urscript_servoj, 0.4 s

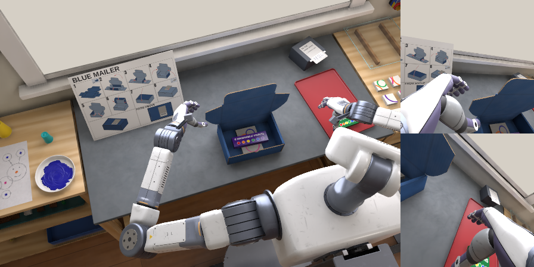R joints 33 73 -59 122 34 -53 56, 464 -304 110, -1 0 -100, 100 9 -1, 96, tips 15 -11 123, 21 105 124, 4 105 125, -13 106 122, -28 104 102. L joints 11 56 -15 115 66 -43 54, 535 219 228, 12 -76 -64, -99 -16 0, 67, tips 15 -6 124, 21 -88 125, 4 -88 125, -12 -88 121, -27 -90 109. Torso joints 754. Base. Camera -97 369 1349, 44 -11 -89, -24 -97 0
servoj([0.5759, 1.2797, -1.0341, 2.1357, 0.5912, -0.9210, 0.9727]) # right
rq_move(0) # right
set_thumb([0.015, -0.011, 0.123]) # right
set_index([0.021, 0.105, 0.124]) # right
set_middle([0.004, 0.105, 0.125]) # right
set_ring([-0.013, 0.106, 0.122]) # right
set_little([-0.028, 0.104, 0.102]) # right
servoj([0.1859, 0.9691, -0.2669, 2.0149, 1.1556, -0.7511, 0.9384]) # left
rq_move(77) # left
set_thumb([0.015, -0.006, 0.124]) # left
set_index([0.021, -0.088, 0.125]) # left
set_middle([0.004, -0.088, 0.125]) # left
set_ring([-0.012, -0.088, 0.121]) # left
set_little([-0.027, -0.090, 0.109]) # left
set_torso([0.754])
set_base([0.000, 0.000, 0.0000])

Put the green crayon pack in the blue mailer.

servoj([0.5403, 1.4446, -1.0427, 1.9539, 0.8106, -0.6135, 0.7334]) # right
set_index([0.021, 0.105, 0.125]) # right
set_little([-0.028, 0.104, 0.103]) # right
servoj([0.1871, 0.9688, -0.2675, 2.0145, 1.1549, -0.7523, 0.9389]) # left
set_index([0.021, -0.089, 0.125]) # left
set_middle([0.004, -0.088, 0.126]) # left
set_base([0.000, 0.000, -0.0002])
